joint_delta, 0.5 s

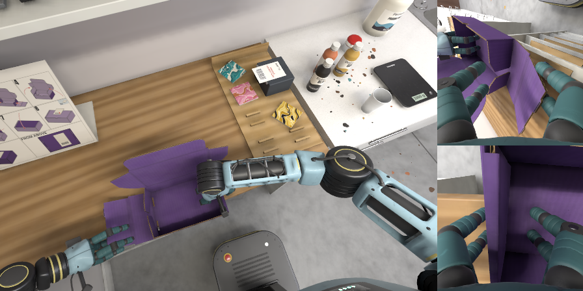R joints 68 -8 -90 70 67 -89 -16, 402 111 920, 1 -7 -100, -10 99 -7, 51, tips 18 -34 131, 19 34 131, -19 33 131, -19 -34 131. L joints 59 101 -91 95 150 -65 -112, 342 408 979, 17 -74 -65, -15 63 -76, 65, tips 19 41 131, 19 -40 131, -19 -40 131, -19 41 131. Torso joints 783. Base. Camera 276 148 1638, 37 -12 -92, -29 -96 1

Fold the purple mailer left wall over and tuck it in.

R497490492484498498498505t500500500i500505501m500506501r500500500 L525485596665412506663498t500498500i500501501m500500500r500499500 B500500500
